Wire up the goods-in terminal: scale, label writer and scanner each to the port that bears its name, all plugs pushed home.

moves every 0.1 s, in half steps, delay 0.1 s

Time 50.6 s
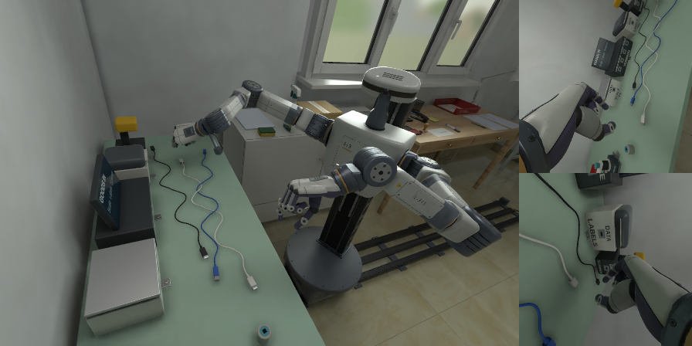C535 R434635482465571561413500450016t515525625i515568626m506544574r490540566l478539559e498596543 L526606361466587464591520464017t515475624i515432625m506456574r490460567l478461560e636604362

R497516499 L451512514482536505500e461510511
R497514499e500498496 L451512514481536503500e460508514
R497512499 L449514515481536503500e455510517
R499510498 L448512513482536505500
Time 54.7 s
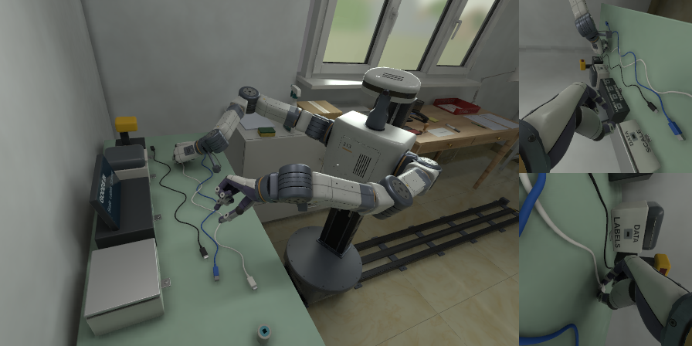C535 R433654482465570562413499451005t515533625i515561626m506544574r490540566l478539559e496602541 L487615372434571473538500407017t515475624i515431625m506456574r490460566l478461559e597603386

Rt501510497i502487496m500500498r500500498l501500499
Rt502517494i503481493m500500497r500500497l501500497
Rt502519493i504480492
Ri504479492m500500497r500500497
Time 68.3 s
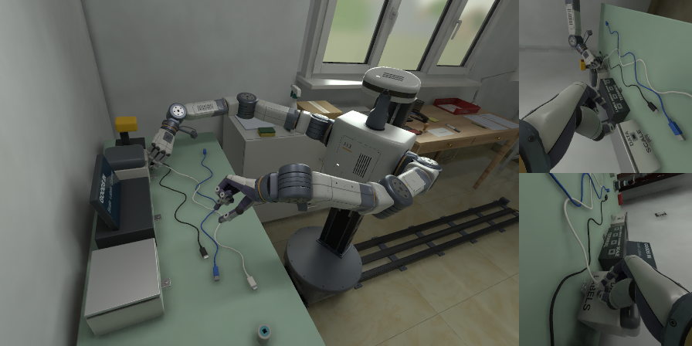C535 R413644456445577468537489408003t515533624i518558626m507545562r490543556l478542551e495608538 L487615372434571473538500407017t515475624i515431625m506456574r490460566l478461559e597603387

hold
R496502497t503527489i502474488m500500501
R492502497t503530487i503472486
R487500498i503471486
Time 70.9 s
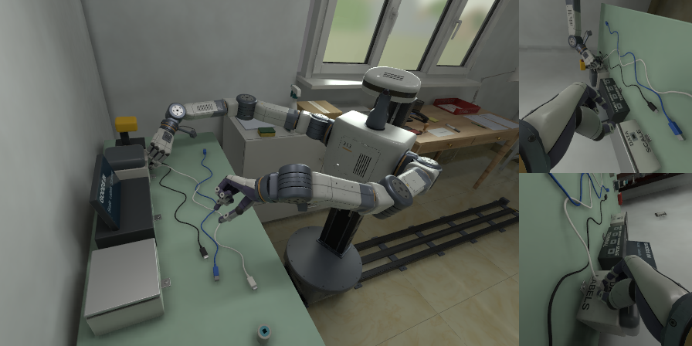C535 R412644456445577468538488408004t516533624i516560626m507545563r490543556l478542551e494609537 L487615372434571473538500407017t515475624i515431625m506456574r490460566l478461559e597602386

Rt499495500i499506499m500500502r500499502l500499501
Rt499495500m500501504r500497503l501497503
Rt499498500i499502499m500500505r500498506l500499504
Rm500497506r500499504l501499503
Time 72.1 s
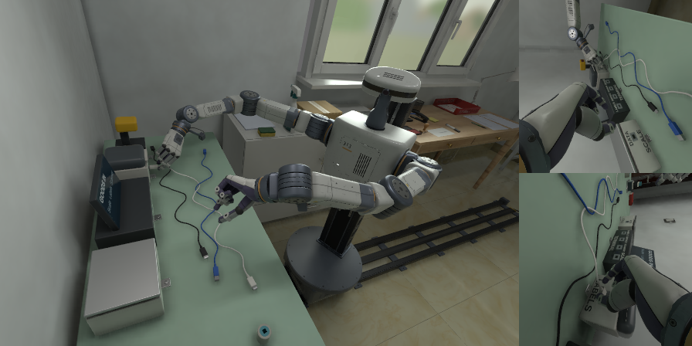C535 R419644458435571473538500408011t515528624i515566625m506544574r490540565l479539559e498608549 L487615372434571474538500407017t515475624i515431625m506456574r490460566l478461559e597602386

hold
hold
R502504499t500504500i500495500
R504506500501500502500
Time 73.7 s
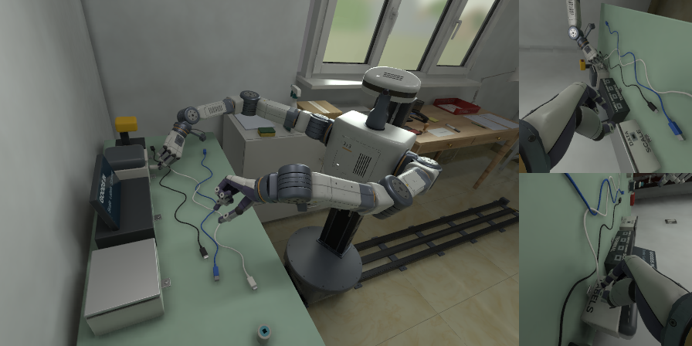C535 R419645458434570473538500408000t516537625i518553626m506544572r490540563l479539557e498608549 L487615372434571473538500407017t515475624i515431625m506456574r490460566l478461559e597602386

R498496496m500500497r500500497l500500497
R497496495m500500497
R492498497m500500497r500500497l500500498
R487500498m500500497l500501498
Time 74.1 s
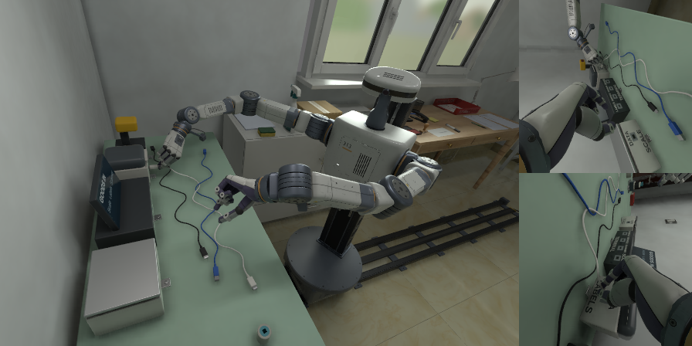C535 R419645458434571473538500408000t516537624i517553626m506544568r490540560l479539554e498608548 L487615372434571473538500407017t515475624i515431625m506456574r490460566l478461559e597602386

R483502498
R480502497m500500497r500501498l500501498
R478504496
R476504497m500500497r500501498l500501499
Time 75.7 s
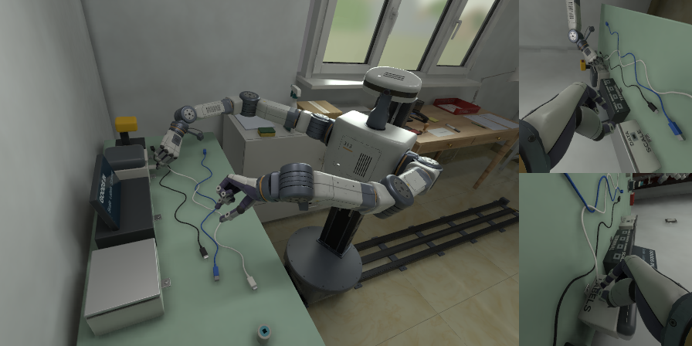C535 R417645457435571473539500408000t519537624i517553626m506545563r490542556l478542551e496608545 L487614372434570473538500407017t515475624i515431625m506456574r490460566l478461559e597602386

R494502501
R501502502500502500500
R504502503
R504502503
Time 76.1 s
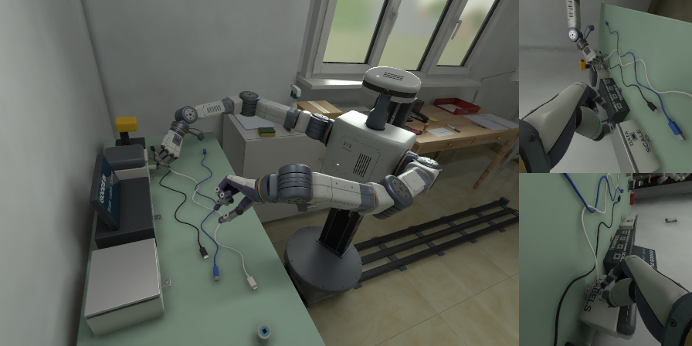C535 R418645457435571474538500407000t517537624i517553626m506545563r490542556l478542551e497608547 L487615372434571473538500407017t515475624i515431625m506456574r490460566l478461559e597602386

R503500501
R503500501
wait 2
Rt500512496i502488495m500500501r500501500l500500501
Rt499502498i500499498m500500502r500500503l500500503
Rt499492500i499511500m500499506r500498508l501498506
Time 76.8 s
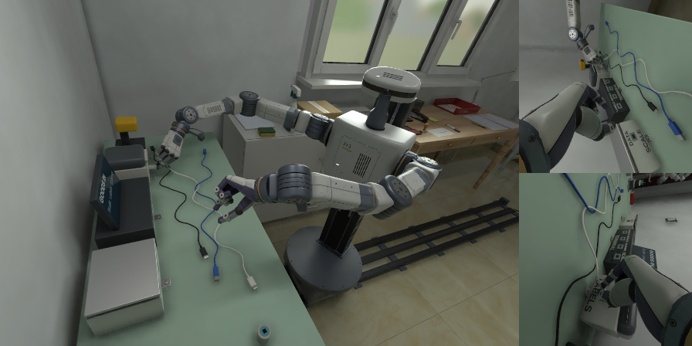C535 R418645458434571474538500407000t516537624i516553626m506545563r490542556l478542551e497608547 L486615372434571473538500407017t515475624i515431625m506456574r490460566l478461559e597602386

Rt499488500i499515500m500499510l501498507
Rt500487501i499516500m500499508r500499504l501498505
Rt500493500i499509500r500500502
Ri499503500m500500502r500500502l500500501
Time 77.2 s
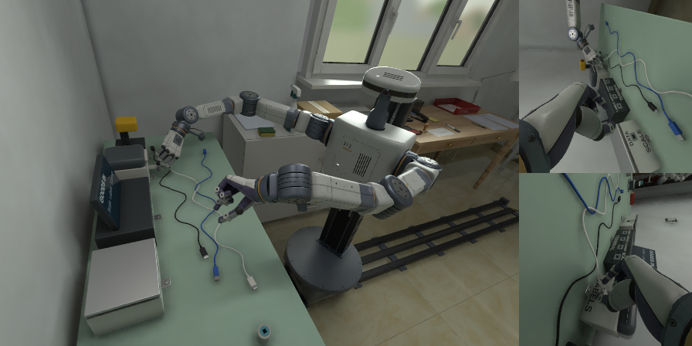C535 R418645458434571474538500407016t515525624i515568625m506544573r490540564l479539558e497608548 L487615372434571473538500407017t515475624i515431625m506456574r490460566l478461559e597602386

Rl500500501
R505492504i500499500
R514478513499502498500r500500501e511488521
R517468525497510495500
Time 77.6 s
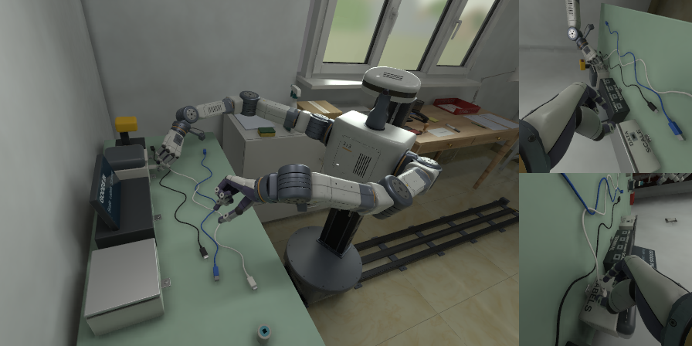C535 R419643459435571474537500407017t515524624i515570626m506544574r490540566l478539559e498608549 L486615372434571473538500407017t515475624i515431625m506456574r490460566l478461559e597603387

R515466533494522488500
R509472538493530483500
R501478540493532481500
R496482540493532481500
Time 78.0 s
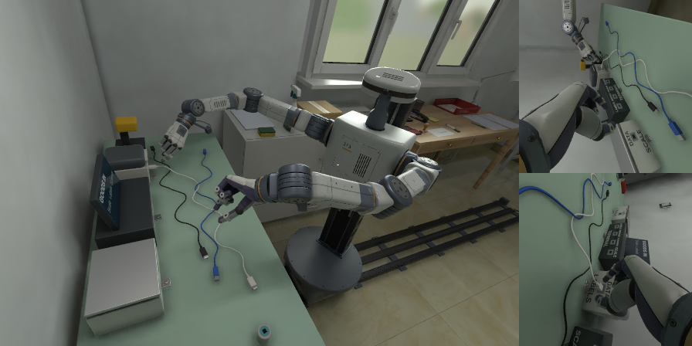C535 R421637466438576482520493402017t515524624i515569626m506544574r490540566l478539559e501606556 L487615372434571474538500407017t515475624i515431625m506456574r490460566l478461559e597603387

R493486539492534480500
R491490539492534480500
R490492537493532481500
R488492538493532481500
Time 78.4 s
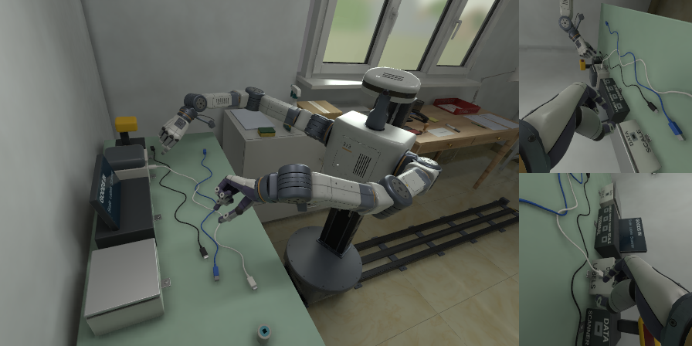C535 R420635475446584491495486401017t515524624i515569626m506544574r490540566l478539559e503606559 L487615372434571473538500407017t515475624i515431625m506456574r490460566l478461559e597603387

R487494536493534481500
R485494537493532481500
R484496535493532481500
R483498536493532481500e505494504
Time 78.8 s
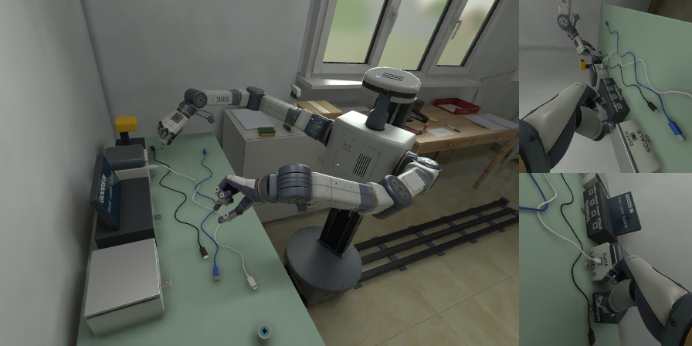C535 R418634482457590497471483406017t515524624i515569626m506544574r490540566l478539559e504606561 L487615372434571473538500407017t515475624i515431625m506456574r490460566l478461559e597603387

R482498534493534481500e503490501
R482498534493534481500e502488499
R482500534493532481500e497492495
R479502533493532481500
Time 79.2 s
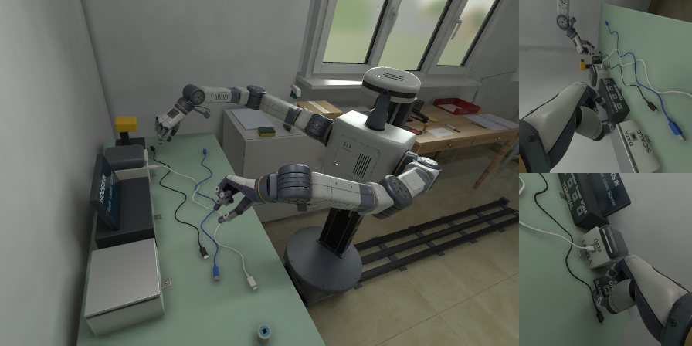C535 R415634490469595501448484416017t515524624i515569626m506544574r490540566l478539559e504604561 L487615372434571473538500407017t515475624i515431625m506456574r490460566l478461559e597602387

R477502534493532481500
R475504535493532481500
R475504535493534481500
R473506534493534481500
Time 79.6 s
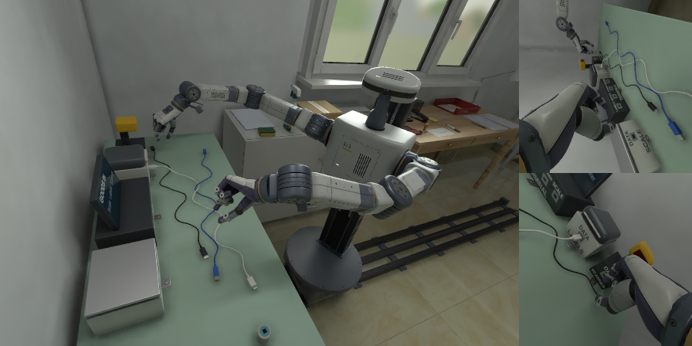C535 R410635497482598501428488431017t515524624i515569626m506544574r490540566l478539559e503603558 L487615372434571473538500407017t515475624i515431625m506456574r490460566l478461559e597603387

R470508534493532481500
R467512533493532481500
R464514530493532481500
R457518527493530483500
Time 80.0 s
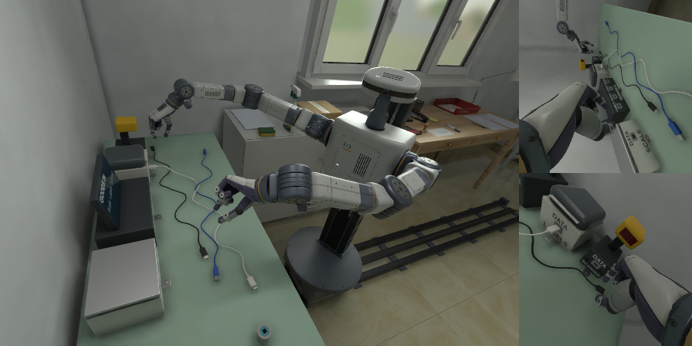C535 R404637503496600498413495450017t515524624i515569626m506544574r490540566l478539559e500601552 L487615372434571473538500407017t515475624i515431625m506456574r490460566l478461559e597603387

R451520519495524487500
R454522508496516493500
R461522495498508496500
R473518491
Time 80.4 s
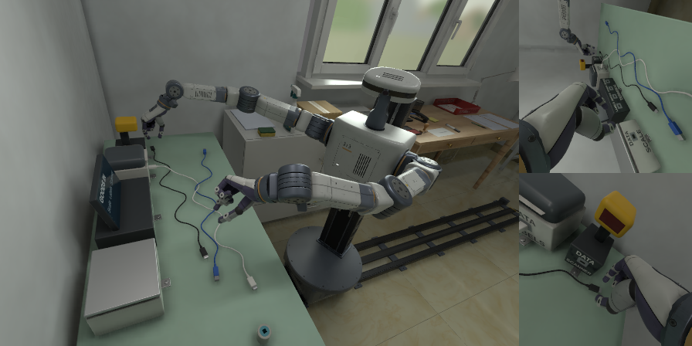C535 R396642505502600495408500461017t515524624i515569626m506544574r490540566l478539559e495602538 L487615372434571473538500407017t515475624i515431625m506456574r490460566l478461559e597603387

R486508494
hold
hold
R500500500
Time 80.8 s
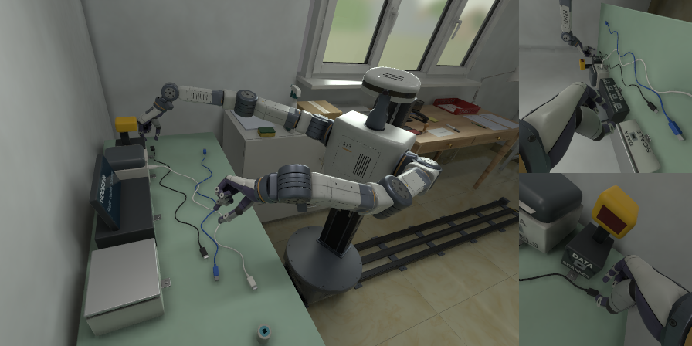C535 R394643504502600495408500461017t515524624i515569626m506544574r490540566l478539559e494603533 L487615372434571473538500407017t515475624i515431625m506456574r490460566l478461559e597603387

hold
hold
hold
R501520502500502500500
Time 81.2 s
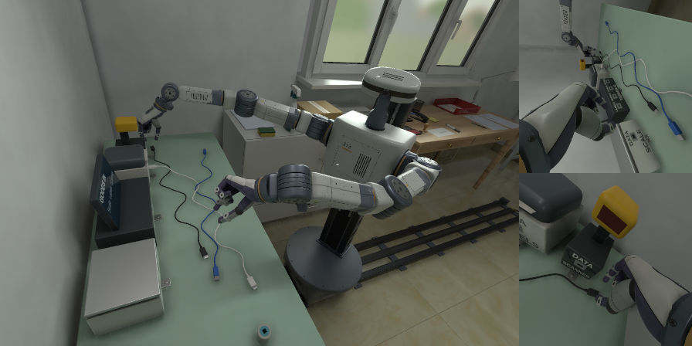C535 R394643504502600495408500461017t515524624i515569626m506544574r490540566l478539559e494603533 L487615372434571473538500407017t515475624i515431625m506456574r490460566l478461559e597603387

R503538501
R503548501
R500544500
R500534500
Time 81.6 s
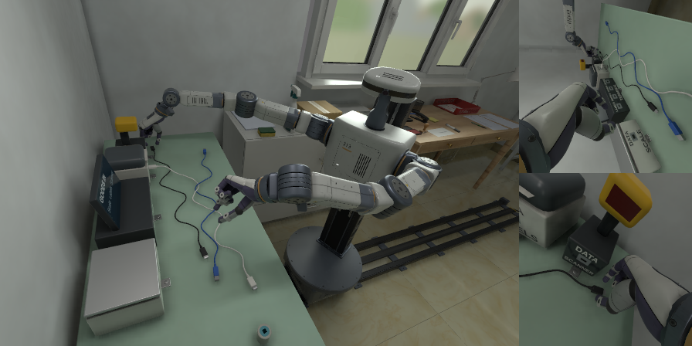C535 R394651505502600495407500462017t515524624i515569626m506544574r490540566l478539559e494606536 L487615372434571473538500407017t515475624i515431625m506456574r490460566l478461559e597603387

R499520498e501500502
R501510497e504498503
R502506499e501500502
R500506500500500500500e501502502
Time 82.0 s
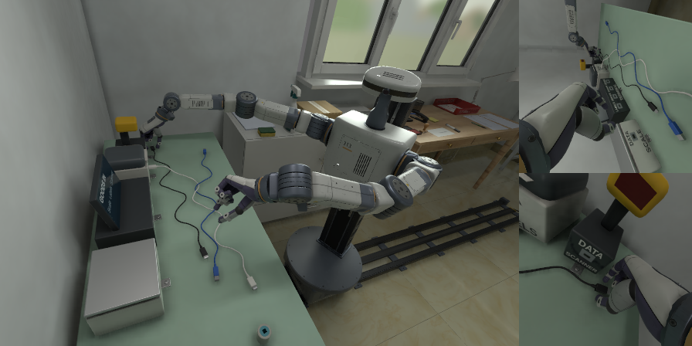C535 R394653504502600495407499462017t515524624i515570625m506544574r490540566l478539559e494607537 L487615372434571473538500407017t515475624i515431625m506456574r490460566l478461559e597603386

Ri500499500
Ri500499500
Rt500505499i500494499m500500499r500500499
Rt500510498i501490498m500500497r500500497l501500497
Rt501511498i502488497
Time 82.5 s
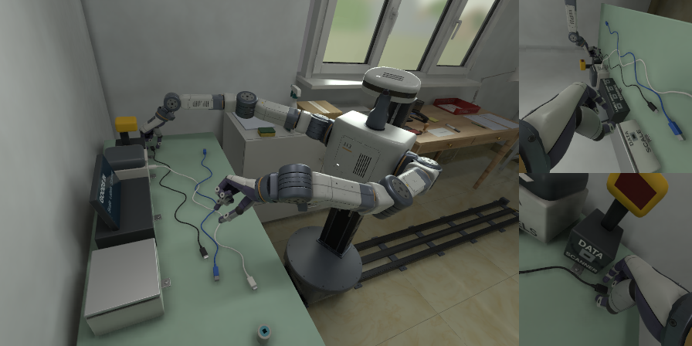C535 R394654504501600495407499462014t515526624i515567625m506544573r490540566l478539559e494606537 L487615372434571473538500407017t515475624i515431625m506456574r490460566l478461559e597603387

Rt500507499i501493498m500500497r500500497
Rt501508498i501492498m500500497r500500497l501500498
Rt501512497i501488497m500500497l501500498
Rm500500497r500500497l500500498
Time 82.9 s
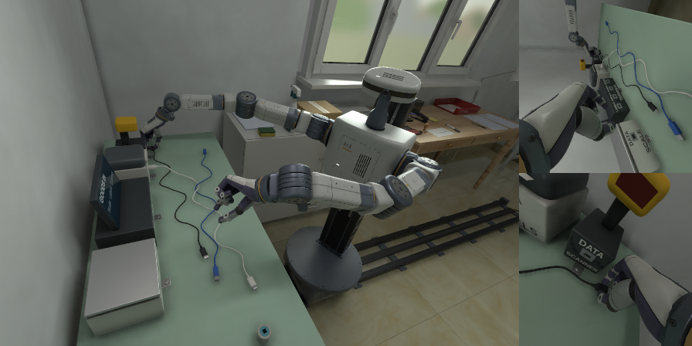C535 R394654504502600495407500462004t516533623i516560624m506544569r490540562l479539556e494606537 L487615372434571473538500407017t515475624i515431625m506456574r490460566l478461559e597603387

Rt501514496i502487496m500500497r500501497l500500498
Rt501515495i502486495m500500497l500500498
Rm500500497r500501497l500501498
Rr500501498l500501498
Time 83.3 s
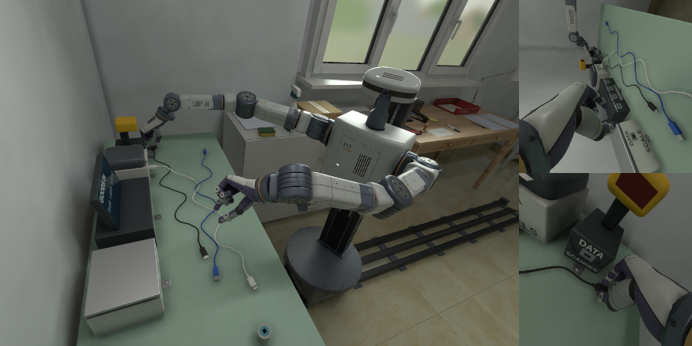C535 R394654504502600495407500462003t515533623i516559624m507544565r490540559l479540553e494606537 L487615372434571473538500407017t515475624i515431625m506456574r490460566l478461559e597603387

hold
Rm500501498r500501499l500501499
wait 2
R512494505r500501499l500501499
R527488509502498499500
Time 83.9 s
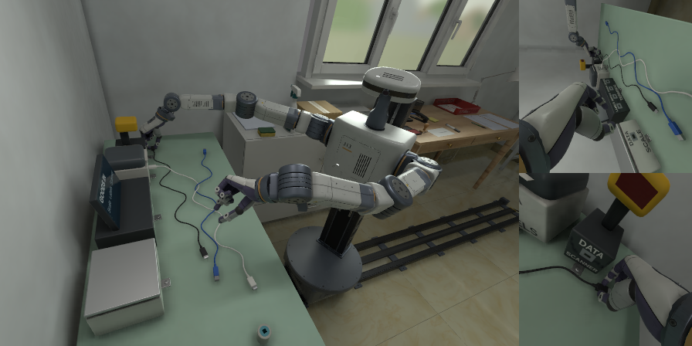C535 R395654504502600495407500462003t515534623i516559624m507545562r490542556l478541551e495606538 L487615372434571473538500407017t515475624i515431625m506456574r490460566l478461559e597603387

R539484514500488500500
R545488513500476500500
R542498512500466500500
R537506510500462500500
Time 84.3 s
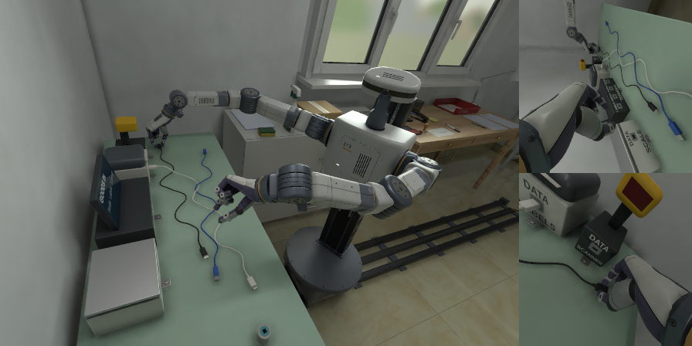C535 R403651507502600496414500449003t515534623i516559624m507545562r490542556l478542551e499606551 L487615372434571474538500407017t515475624i515431625m506456574r490460566l478461559e597603387

R530512509499468498500
R522514507499480498500
R513510502499490498500
hold
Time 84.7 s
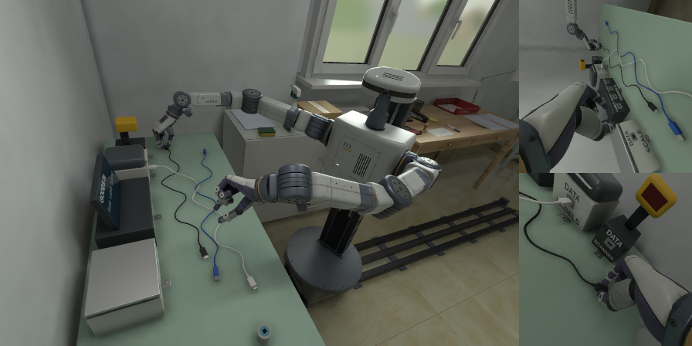C535 R408654508503600496423500436003t515534623i516559624m507545562r490542556l478542551e500608555 L487615372434571473538500407017t515475624i515431625m506456574r490460566l478461559e597602387

hold
R500500500500500500500
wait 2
Rt500507498i501493498
Rt500501500i500499500
Rt500498500i500502500
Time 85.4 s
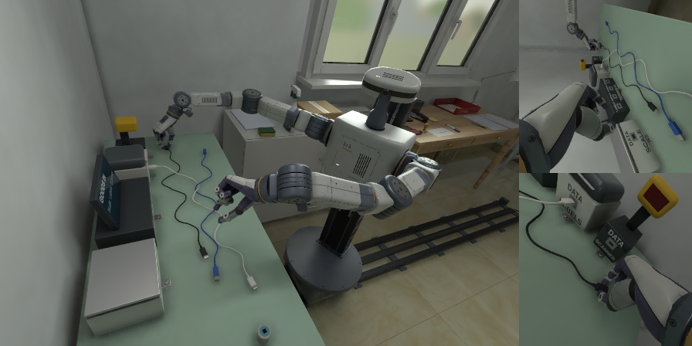C535 R408654508503600496423500436004t515533623i516560624m507545562r490542556l478542551e500608555 L487615372434571473538500407017t515475624i515431625m506456574r490460566l478461559e597603387

Rt500496500i500504500
hold
hold
Ri500502500
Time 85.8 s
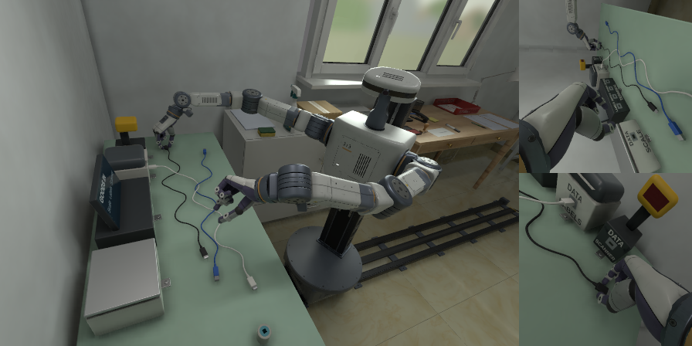C535 R408654508503600496423500436010t515529623i516563624m507545562r490542556l478542551e500608555 L487615372434571473538500407017t515475624i515431625m506456574r490460566l478461559e597603387

hold
R502496499505500504500
R503490496512500510500
R506484495519500515500t500498500m500499503r500499502l500499501
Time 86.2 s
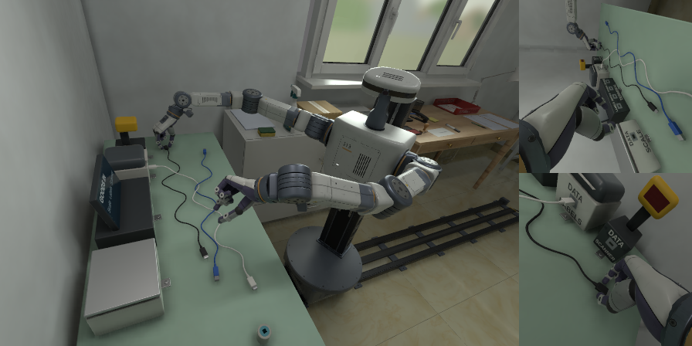C535 R408653508500600499423500436010t515529623i516565624m507545562r490542556l478542551e501608556 L486615372434571473538500407017t515475624i515431625m506456574r490460566l478461559e597603387

R507486492524500519500t500497501i500502501m500499507r500498506l501497503
R507488492527500522500t500497501i499503501m500499509r500499505l500499504
R505488493527500522500t500497501i499503501r500499503l501498505
R505490493527500522500m500500505r500500502l501499506e507492510
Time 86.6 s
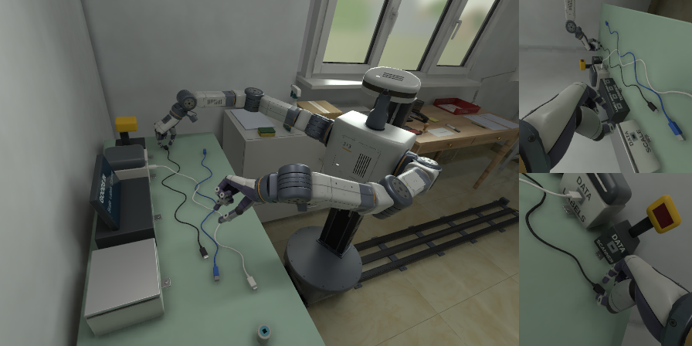C535 R409650507486598517423500436014t515526624i515568625m507543571r490541561l478540555e502607559 L487615372434571473538500407017t515475624i515431625m506456574r490460566l478461559e597603387

R505492493527500522500i500501500r500500502l501499504e506492508
R505490493527500522500r500500502e505494506
R506492495527500522500m499500501r500500502l500500501
R505492493528500524500r500500502l500500501
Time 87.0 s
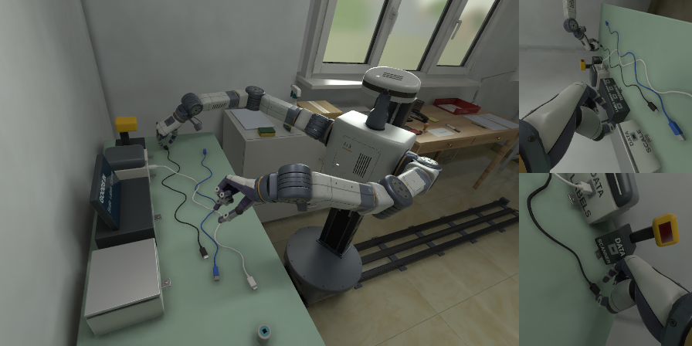C535 R409648507471589535423500436016t515525624i515569625m507543573r490540563l479539559e503606560 L487615372434571473538500407017t515475624i515431625m506456574r490460566l478461559e597602386

R505492493528500524500
R505492493527500522500r500500502
R503492494524500521500
R503492496520500517500
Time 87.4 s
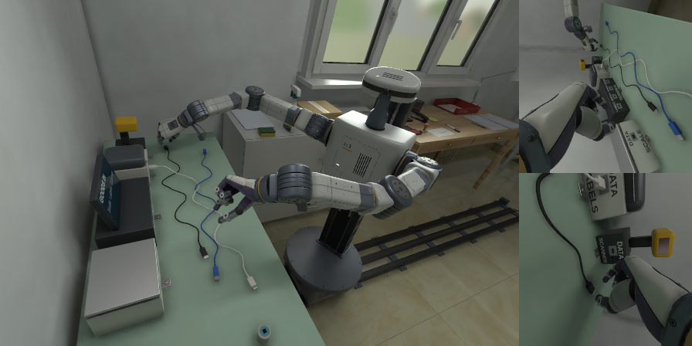C535 R410645506458576550423500436016t515525624i515569625m506543574r490540566l479539559e503606559 L487615372434571473538500407017t515475624i515431625m506456574r490460566l478461559e597602386

R502496499512500510500
R502498499
hold
hold
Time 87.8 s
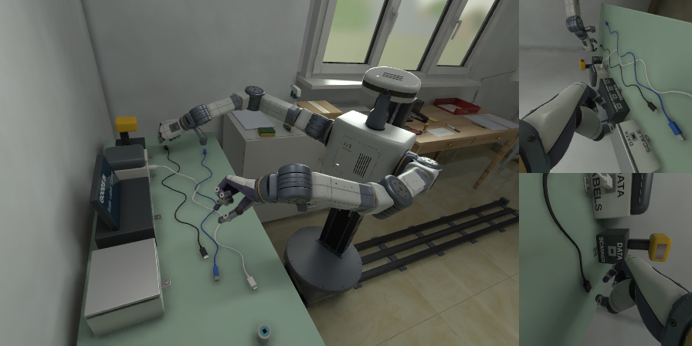C535 R410645506455571554423500436016t515525624i515569625m506543574r490540566l479539559e503606559 L487615372434571473538500407017t515475624i515431625m506456574r490460566l478461559e597602386

hold
R496516502501508502500
R495534503501514502500
R496542500502514499500
R497538499500510500500
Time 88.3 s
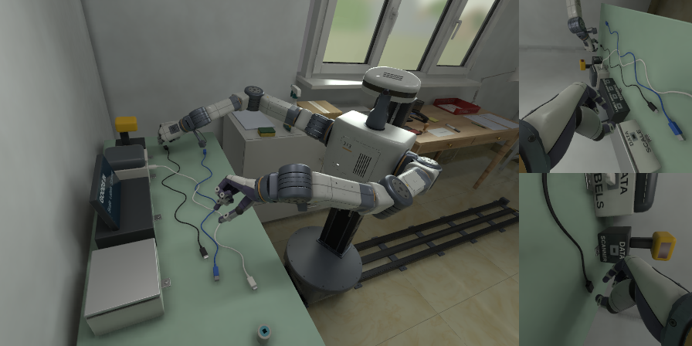C535 R410649506458570557419500441016t515525624i515569625m506543574r490540566l479539559e501606556 L487615372434571473538500407017t515475624i515431625m506456574r490460566l478461559e597602386

R500528500500506500500
R500520500
R500510500
hold
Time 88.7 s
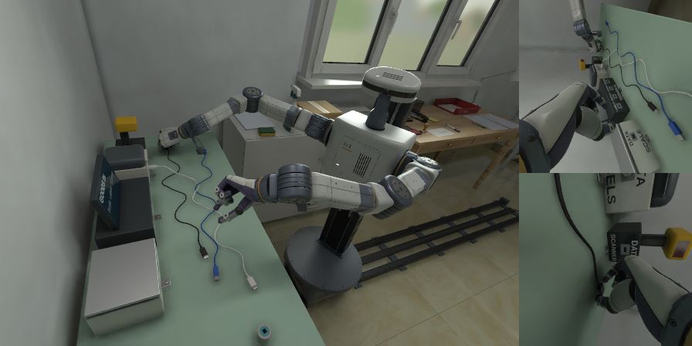C535 R409654506460570559417500444016t515525624i515569625m506543574r490540566l479539559e500606555 L487615372434571473538500407017t515475624i515431625m506456574r490460566l478461559e597602386

R500504500
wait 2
Rt501504500i500496500
hold
Rt501505500i500495500
Rt501504500i501494500
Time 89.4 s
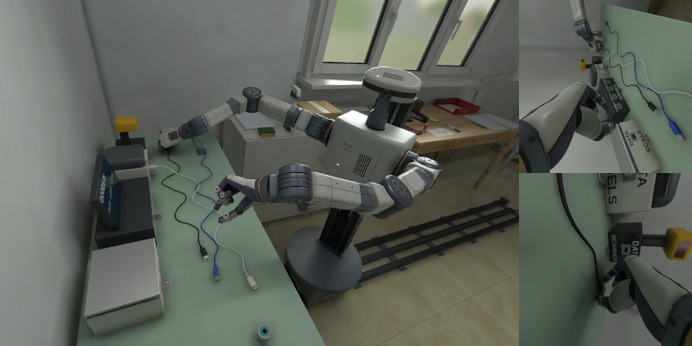C535 R409654506460570559417500444013t514528624i515567626m506543574r490540566l479539559e500606555 L487615372434571473538500407017t515475624i515431625m506456574r490460566l478461559e597602386

Rt501504500i501494500
Rt501504500i501493500
Rt501504500i501492499
Rt500504500i501492499
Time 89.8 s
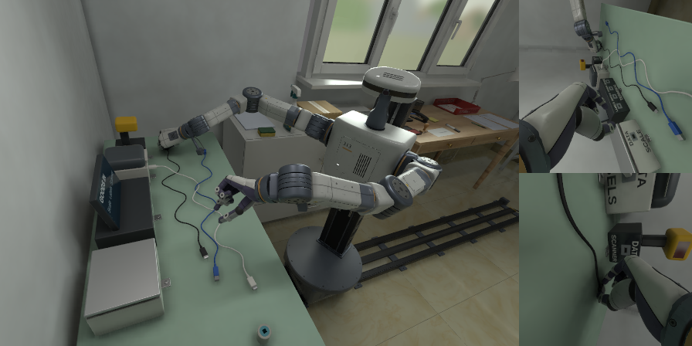C535 R409654506460570558417499444006t515532624i515563626m506543574r490540566l479539559e500606555 L487615372434571473538500407017t515475624i515431625m506456574r490460566l478461559e597602386

Rt500504500i501492499
Rt501506498i502492497
Rt502512496i503485495m500500497r500500497l500501498
Rt502518493i503480492l501500497
